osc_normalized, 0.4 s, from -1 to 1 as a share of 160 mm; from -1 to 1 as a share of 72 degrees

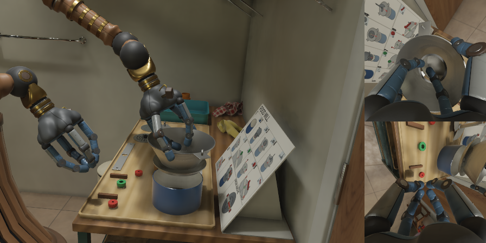R 545 -168 935, 61 10 -78, 68 -57 46, 16, tips 0 -17 178, 18 0 179, 0 18 179, -17 1 179. L 794 -77 999, 55 -6 -83, -12 -99 -1, 195, tips 0 94 179, 15 0 179, -2 -121 172, -15 0 179. Base. Camera 957 -901 1337, -19 93 -31, 97 22 6

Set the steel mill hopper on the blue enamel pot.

[-0.001, 0.002, 0.001, 0.000, 0.000, 0.000, 0.84, 0.000, 0.000, 0.000, 0.000, 0.000, 0.000, 0.000, 0.000, 0.000, 0.000, 0.000, 0.000, 0.008, -0.095, -0.141, 0.000, 0.000, 0.000, -0.84, 0.000, 0.000, 0.000, 0.000, 0.000, 0.000, 0.000, 0.000, 0.000, 0.000, 0.000, 0.000, 0.000, 0.000, 0.000]
